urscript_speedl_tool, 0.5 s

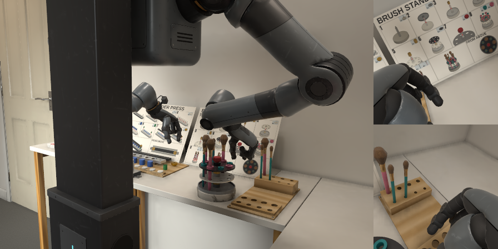R 185 284 1031, -13 91 39, 99 16 -3, 10, tips 17 28 124, 25 64 125, 6 44 74, -13 40 66. L -52 274 1246, 20 97 -16, -54 -2 -84, 20, tips 17 -21 123, 26 -71 124, 6 -44 75, -13 -40 67. Base. Camera 1250, 0 17 99, 100 -1 0

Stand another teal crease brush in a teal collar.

speedl(in_tool([0.109, 0.194, 0.036, -0.12, 0.06, 0.05]), a=5) # right
rq_move(230) # right
set_thumb([0.000, 0.000, 0.000]) # right
set_index([0.000, 0.000, 0.000]) # right
set_middle([0.000, 0.000, 0.000]) # right
set_ring([0.000, 0.000, 0.000]) # right
speedl(in_tool([0.000, 0.000, 0.000, 0.00, 0.00, 0.00]), a=5) # left
rq_move(201) # left
set_thumb([0.000, 0.000, 0.000]) # left
set_index([0.000, 0.000, 0.000]) # left
set_middle([0.000, 0.000, 0.000]) # left
set_ring([0.000, 0.000, 0.000]) # left
set_base([0.000, 0.000, 0.000])
